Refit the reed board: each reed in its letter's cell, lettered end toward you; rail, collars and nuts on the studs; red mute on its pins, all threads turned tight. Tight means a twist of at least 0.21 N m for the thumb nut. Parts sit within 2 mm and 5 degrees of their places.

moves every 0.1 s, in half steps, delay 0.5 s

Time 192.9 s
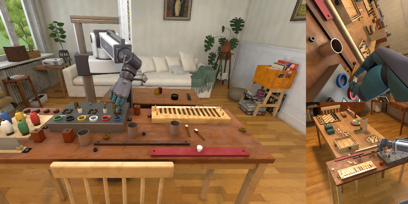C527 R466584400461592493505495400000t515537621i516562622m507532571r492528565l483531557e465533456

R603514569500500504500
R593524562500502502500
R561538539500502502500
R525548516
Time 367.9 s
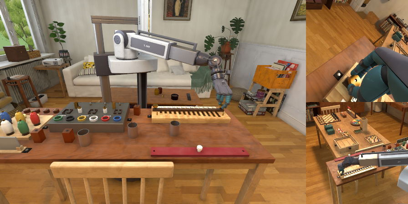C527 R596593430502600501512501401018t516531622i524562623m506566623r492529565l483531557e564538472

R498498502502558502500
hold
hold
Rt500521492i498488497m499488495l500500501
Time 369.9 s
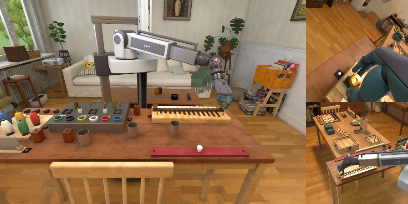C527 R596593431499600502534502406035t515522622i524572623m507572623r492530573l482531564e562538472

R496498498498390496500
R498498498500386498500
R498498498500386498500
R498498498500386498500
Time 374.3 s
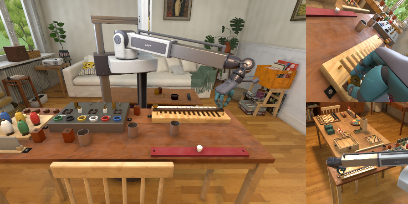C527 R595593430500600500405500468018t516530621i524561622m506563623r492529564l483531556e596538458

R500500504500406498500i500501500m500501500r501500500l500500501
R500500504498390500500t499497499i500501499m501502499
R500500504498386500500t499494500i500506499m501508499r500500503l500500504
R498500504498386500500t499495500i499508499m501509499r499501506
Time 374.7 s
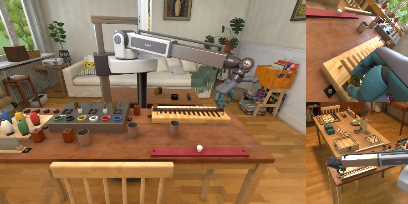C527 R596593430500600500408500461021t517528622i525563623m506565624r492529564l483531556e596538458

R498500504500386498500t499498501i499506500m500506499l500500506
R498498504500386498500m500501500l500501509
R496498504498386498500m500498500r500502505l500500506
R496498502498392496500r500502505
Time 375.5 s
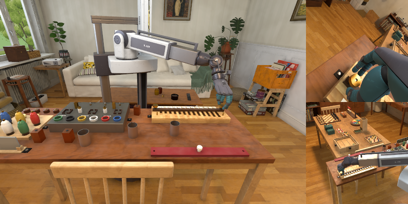C527 R596593431499600502532502405035t516523622i524572622m506574623r491530571l482531564e563538472

R496498500500390496500
R496498498500388496500
R498498498500388498500
R498498498500388498500
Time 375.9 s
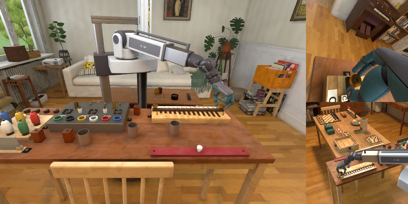C527 R596593431499600501589501454034t516523622i524572623m506572623r492531576l482532567e549538461

R498500498502388498500i500503500
R498500498502398500500t499504500i500499500m500496500
R498500500500414500500t499505500i500497500m500495500
R498500500500438500500t500505500i500497500
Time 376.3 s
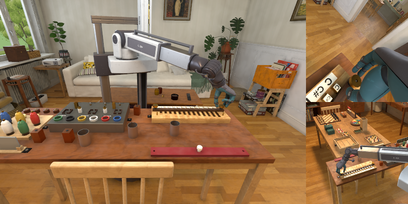C527 R595593431500600500595501531034t516523622i524572623m506572623r492531578l482533570e549538442

R498500500500464500500t500505500i500498500m500495500
R498500500500484500500t500500499i500498500m500495500
Rm500495500
Rt500499500i500498501m500501500
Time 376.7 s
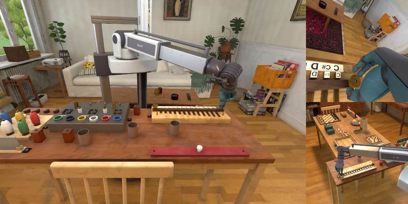C527 R595593430500600500547500588032t515525622i524573623m506570623r492531578l482533570e563538426

Ri500498500m500501499
R498500502500510500500i500496500
R500500502500526500500i500493499
R498500502500556498500i500495500
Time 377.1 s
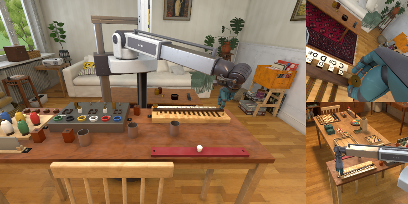C527 R595593430500600500525500597025t515528622i524569623m506565623r492531578l482533570e571538423

R498500502500590500500i500496500m500501501
R498500504500612500500t500506499i499499500m500499500
R498500502498620498500t501516495i499495499m500493498r500499496l501499498
R498500502498620498500t502525491i498490497m499489496l501499496
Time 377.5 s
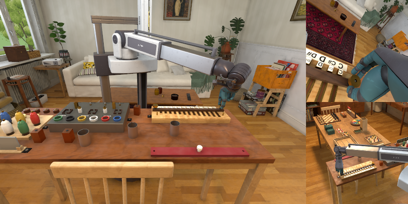C527 R595593430500600500530500595025t515527622i524566623m506566622r492531578l482533570e570538423

R500500502498620498500t503525490i498487496m499487495r500499496l502499496
R500500502498616500500t503525490i497486496m499486494r500499496l502500496
R500498502498610500500m500487495r500499496l502500496
R500498502496604500500r500499496l501499496
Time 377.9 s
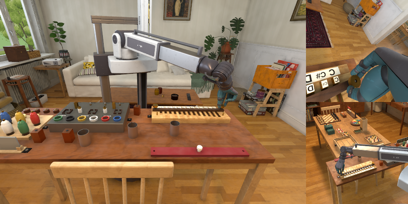C527 R595593431499600501583500555022t515528622i524563623m506567623r492531578l482533570e557538431

R498498502496602500500t503524490i498486496r500499496l501499496
R498498502498604500500r500499496l500499496
R498500500498610502500
R498498500498616502500t503523491m500486495r500499496l500500497
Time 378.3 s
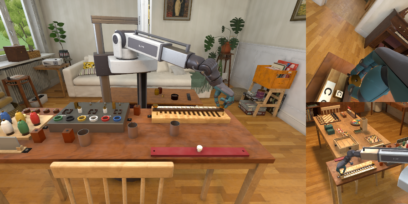C527 R596593431499600502596501472018t515531622i524563623m505565622r492530574l483532565e547538451

R498498500498620502500
R498498500498620502500i497485496r500500496
R498498500500620502500
R498498500500620502500
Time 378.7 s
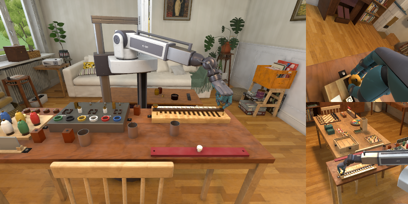C527 R596593431501600502549501413018t515531622i524563623m506566623r492529569l483530560e553538468

R496498502500618502500
R496498502502610502500t501524490i497487496r500500497
R498498502502570502500
hold
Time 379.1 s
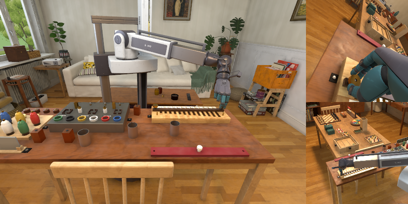C527 R596593430501600500464501407018t516531622i524563623m506565623r492528566l483530557e574538472

R498498504500504500500t501521492i498488497m500489495
Rt501523491i498487497m500488495
Rt501524490i498486496m500487494
Rt501518493i498489497m500490496
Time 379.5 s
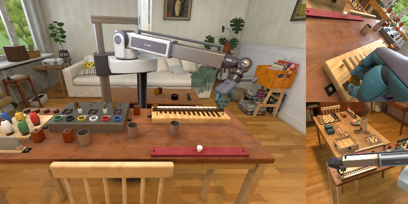C527 R596593430501600500407501463018t516530622i524562623m506565623r492528565l483531557e594538460

Rt500506498i499497499m500497499r500500499
R498498504500494500500t500499500i500501500m500501500r500500501l501500500
R498498504500484500500r499500500l500500499
R498498504500470500500t500499500i499501500m500501500r500500499l499500500
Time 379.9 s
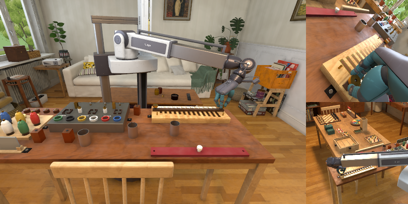C527 R596593430500600500405500468018t515530622i524562623m506565623r492528564l483530557e596538457

R498500502500436498500i499501500m500501500r500500499l500500501
R498500502500400498500t499497500i499502500m500503500l500500501
R498500504500384500500t499494500i500507500m500506500r500500503l500500502
R500500504498380500500t499494500r499501506l500501508
R500500504498380498500m501502500l500500506
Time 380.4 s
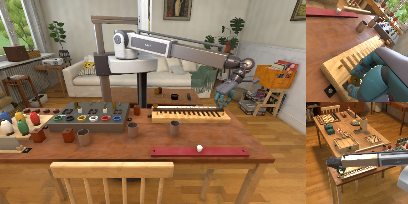C527 R596593430500600500407500464022t516528622i525564623m506567623r492528565l483530556e596538459

R498500504498382498500t500499500r499502509l500501509
R496500504498384498500l500501505
R496498504498384498500t500501500r500502506l500501505
R496498502498388496500
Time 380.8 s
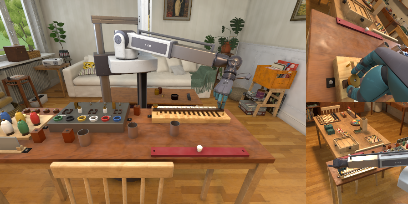C527 R596593430500600501446501416028t516526622i524567623m506570623r492528565l482530557e583538469

R496498500500396496500r500501502l500501502
R496498500500396496500l500501503
R496498500500394496500
R496498500500390496500
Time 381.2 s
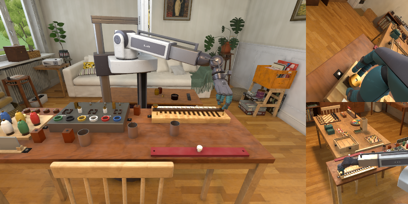C527 R596593431499600501529501404035t515522622i524572623m506572623r491530575l482531566e561538471

R496498500500386498500
R498498498500382498500
R498498498502380498500
R498500498502382498500
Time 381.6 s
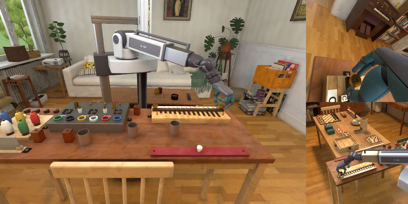C527 R596593431499600501589502454034t515523622i524572623m507572623r491531578l482532569e548538459

R498500498502382498500
R498500500502388500500t500504500i500496500m500496500
R498500500502408500500t500505500i500494500m500494500
R498498500502434500500t500505500i500494500m500494500
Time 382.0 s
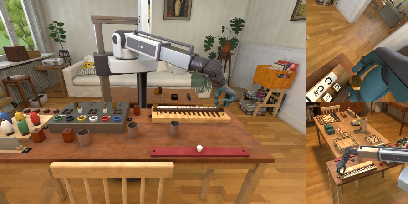C527 R595593431499600499594501535034t515523622i524572623m507572623r491532578l482532570e551538439

R498498500500460500500t500505500i500494500m500494500
R500500500500480500500t499500500i500494500m500494500
Ri500494499m500499499
Ri500495499
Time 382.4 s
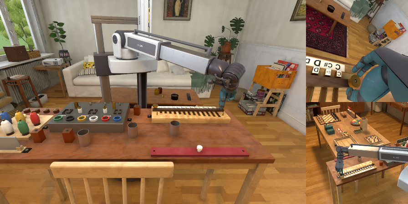C527 R595593431501600500536500593033t515524622i524572623m507571623r491532578l482532570e568538424

Rt500507498i499498500m500495498
R498500500500508500500t501517495i498495499m499490497r500499496l501500498
R498500502500524500500t502521493i498492498m499488496l501499496
R498500502498548500500i498491498r500499496l502499496
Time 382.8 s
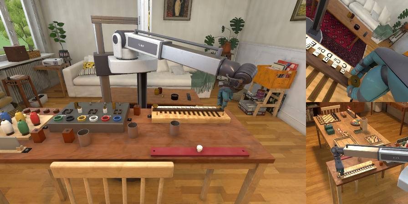C527 R595593430501600500502500600022t516527623i524564623m507565624r491532578l482532570e577538422

R498500502498580500500r500499496l502499496
R498500502500604500500t501519493i499490498m500488496r500499496l502500496
R498500502500612500500t502522492i499489497m499487495r500499496l501499496
R498500502500614500500t502525490i498489497m499486494r500499496l501499496
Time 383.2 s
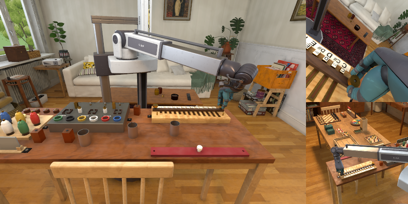C527 R595593430501600501504499600020t516528622i524563623m507564623r491531578l482532570e577538422

R498500502498612498500t503526490i498488497m499485494r500499496l500499496
R498500502498614498500r500499496
R498500502498614500500t503525490r500499496
R498500502498612500500r500499496l500501499
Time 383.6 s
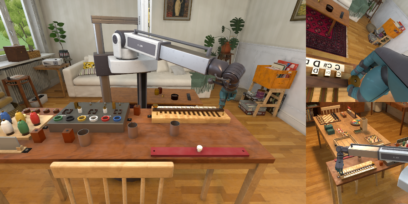C527 R595593430500600500555500583019t516529622i524562623m506563623r492530573l484531564e563538426

R498500502496606500500
R498500504498604502500
R498500504498602502500t505525490i497489497m499484493r500500497l500500499
R498500502498604502500
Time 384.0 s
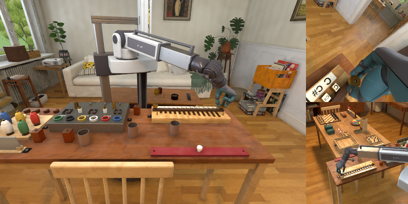C527 R596593431500600501599500514018t515529622i524561623m506564623r492529569l484530559e548538443

R498500502498608502500
R498500502498612504500
R498498502500612504500
R498498502500614502500
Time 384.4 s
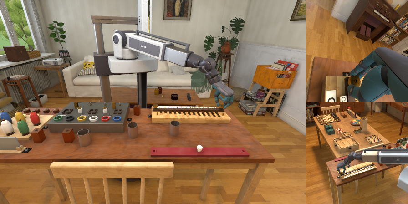C527 R596593430501600502579501439018t514530622i525561623m507564624r492528566l483531558e549538462

R498500504500616502500
R498498504500614504500
R498498504502614504500
R498498504502606502500
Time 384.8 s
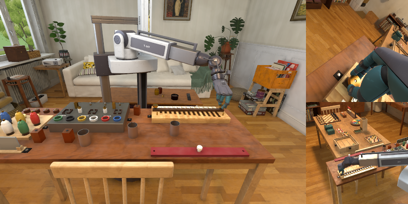C527 R596593430501600501512501401018t515529622i524561623m507564623r492528565l483531556e564538472

R498498504502568502500
hold
Rt509525489m498483492r500501498
hold
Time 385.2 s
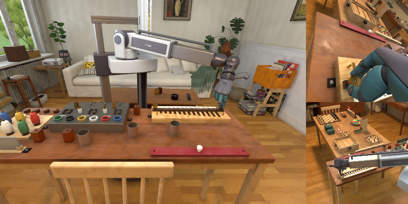C527 R596593430502600500434501425018t515529622i524561623m507564624r492528565l483531556e586538468

Rt508520493i498493498m499487495r500501499
Rt502507498i499497499m500496498r500499500
R499498506502498502500t499500500i500501500m501501500r500499501
R499498506502492502500t499499500
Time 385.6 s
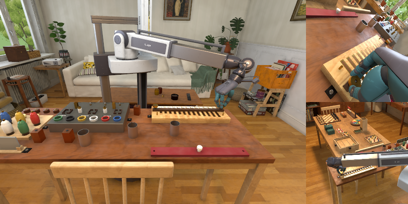C527 R596593429501600499406501467018t512530622i524560622m507564624r492528565l483531556e596538458

R498498506502478500500m500501500
R498500506502444500500t500499500i499500500
R499500506500410500500t500497499i500502500m500503499
R499498506500392500500t501494499i499508500m500505499r500500503l500500503
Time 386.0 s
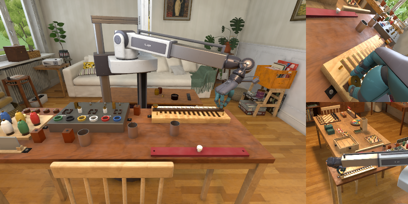C527 R596593429501600499406501467018t513529622i524560622m507565624r492529564l483531556e596538458

R499500506498388502500t502494500i499511500m500506500r499501506l500500508
R498500504498386500500t502497500i499510499m500504500l500500506
R496500504498388500500i500504499m499501500r499503507l500501509
R496500504498388500500t501501500i500499499r500502505
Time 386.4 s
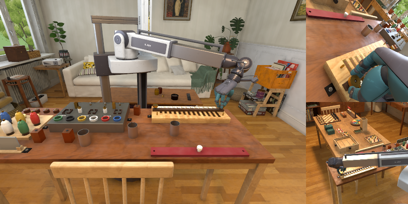C527 R596593430501600501414501448023t512527622i524563623m507567624r492528565l483531556e593538462

R498500504498388500500r500502505l500501505
R496498504498392500500r500501503l499502504
R494498501500396498500l500501502
R494500501500398498500l500501502
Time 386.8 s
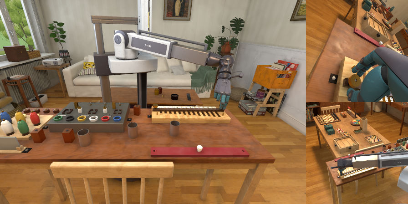C527 R596593430501600501477501403036t514522622i523573623m507572623r492528570l483530562e574538472

R496500500498398498500i500500501l500500502
R496500500500396498500
R498500500500392498500
R498498500500416498500
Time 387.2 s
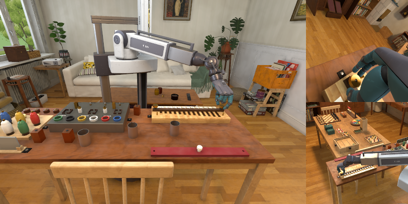C527 R596593431499600501555501417035t514522622i523573622m506572623r492531577l482531568e555538469

R498498500500458498500
hold
hold
hold
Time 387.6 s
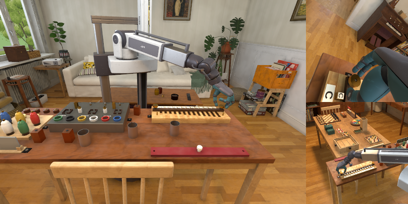C527 R595593431500600500597501476035t515522622i523573623m506572623r492531578l482532570e547538453

hold
R496502502t500501501i500495500m500498500
Rt500504501i500491500m500495500
R498500502t500505500i500491499m500495500
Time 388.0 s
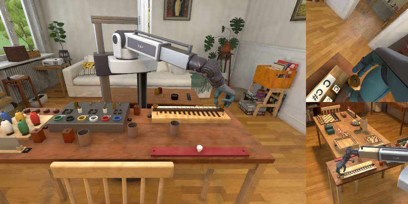C527 R595593431501600500599499514035t515522622i523573623m506572623r492531578l482532570e548538444

Rt500506500i500491499m500495500
Rt500506500i500498500m500494500
Rm500499500
Rt501504499i500497500m500497499
Rt502512496i499492498m500493497r500499496l501500497
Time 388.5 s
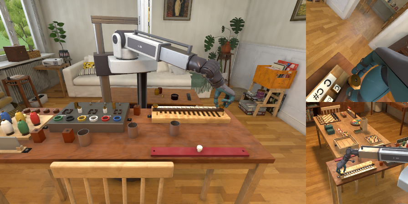C527 R595593431501600500599499514029t515524622i523567623m506569623r492531578l482532570e548538444

Rt502518493i498488497m500489495l502499496
Rr500499496
R498500502500502500500t502518493i498489497m500489496r500499496l502500496
R498498502500514500500r500499496l502500496
R498498502500528500500r500499496
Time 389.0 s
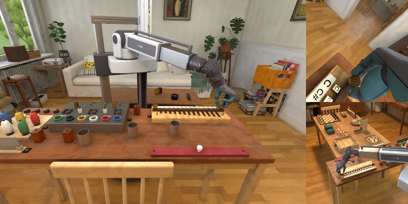C527 R595593431501600500599499514021t515529622i524564623m506567623r492531578l482532570e548538444

R498498502500536500500r500499496l501499496
R498498502500538500500t505520492i498488497m499488495r500499496l500499496
R498498500500538500500t507523491i498487497m499486495r500499496
R498498500500538500500t508525490i497486496m499485494r500499496l500500498
R498498500498538500500t509525490r500499496l500501498
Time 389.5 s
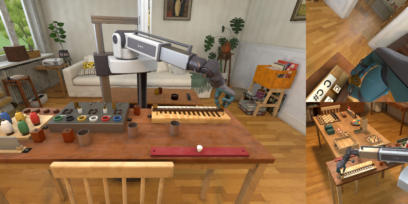C527 R595593431500600500600500510019t514530622i524563623m506566623r492530573l483531564e547538445

R498498500498538500500r500500496
R498498498498536500500m499485494
R496498498498538500500
R496498498500538500500
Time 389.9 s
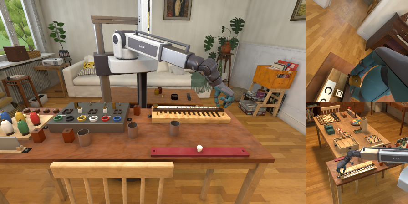C527 R595593431500600501599500483019t511530622i525562623m506566623r492528569l483530559e546538452

R496498498500538502500t508524490i498489497m499484494r500501498
R496498498498538502500
R494498498498538500500
R494498498500538500500t510524490m497483493
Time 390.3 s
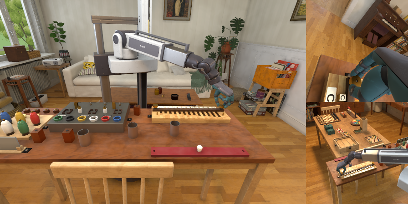C527 R596593431501600501590500457017t513531621i524560622m507566623r492528565l483531557e547538458

R494500498500540502500
R492500497500540502500
R492498497498540502500t512525489i497492497m499482492
R492498497498538502500
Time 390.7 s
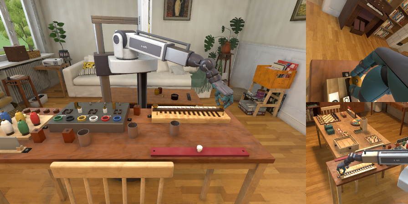C527 R596593431500600501575500434017t512531621i524559622m508567623r492529564l483531557e550538464

R492498497500536502500
R492498497500524502500
R490498497500512502500
hold
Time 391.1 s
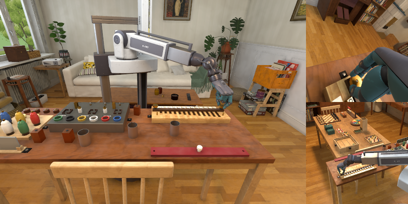C527 R596593431501600501555500416016t511531621i524558622m506567624r492529564l483531557e554538469

Rt513525489m499481492
R490500499500506502500
R490500499500518502500
R490500499500530502500
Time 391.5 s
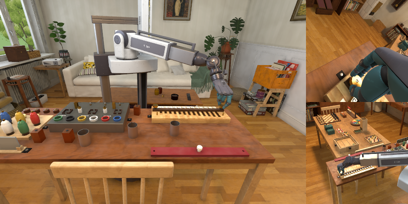C527 R597593431501600500535500406017t511531621i524559622m506567624r492529564l483531557e559538472

R492500499500536502500t514525489m498480491
R490500497500536502500
R486498499502524502500t502517493i498492498m497478490
R486498503t492509496i499492498m498484494
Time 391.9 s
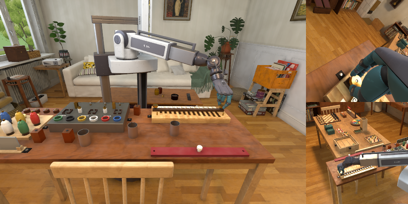C527 R597593431501600500532500405017t512531621i524559622m507568624r492529564l483531557e560538472

Rt492508497
Rt492510496i499490497m500484494
Rt495509497m499483494
R486502505500502502500t494502500i499496499m499488496r499500502l500500502
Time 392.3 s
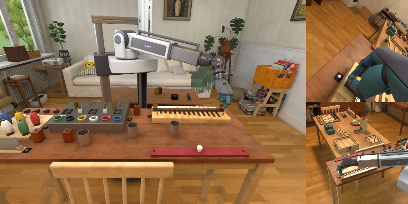C527 R597593430501600500510500400000t527546616i523556621m508566623r492529564l483531557e565538473

Rt492487504i500508501m500499498r499501507l500500509
R488502505t490477506i500514502m500506499r499500509l499501509
Rt489474506i501515502m500507499r499502510l500501511
Rt487474505i500516500m500507499l500501507
Rt486481502i499506500m500503500r500501503
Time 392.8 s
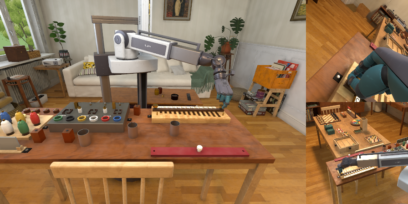C527 R597593430501600500508500400000t527547617i524556621m506565624r492529564l483531557e566538473

Rt495497500i499501499r500501501l500501502
Rt500504499i499497499m500499500l500501502
Rm500499500
Rt502504500i500499500
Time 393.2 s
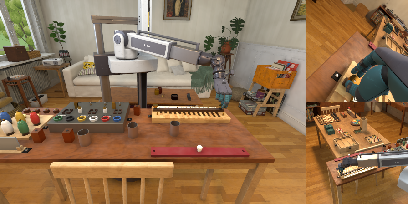C527 R596593430501600500507500400028t520528622i525570624m506571623r491530575l482531567e566538473

hold
hold
hold
hold
